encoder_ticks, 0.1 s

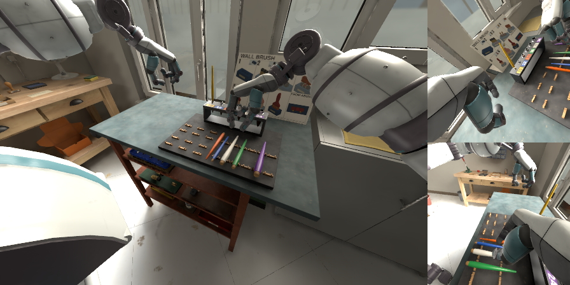R joints 120 1 -70 80 115 -84 -14, 577 296 131, -43 -13 -90, -22 97 -3, 6, tips 21 39 153, 24 76 155, 9 55 93. L joints 96 112 -48 110 109 -61 -9, 530 644 188, 1 3 -100, -98 18 0, 9, tips 24 -37 133, 27 -78 135, 9 -54 93. Torso joints 270. Camera 240 62 388, 53 55 -64, 72 -69 0
3411,2057,1254,2953,3354,1091,1891,6,21,39,153,24,76,155,9,55,93,3140,3322,1502,3294,3283,1350,1949,9,24,-37,133,27,-78,135,9,-54,93,270

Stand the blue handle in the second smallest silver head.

3405,2034,1216,2994,3307,1133,1878,6,21,39,153,23,77,155,8,54,92,3145,3324,1492,3275,3311,1338,1932,9,24,-37,133,27,-78,135,9,-54,93,270
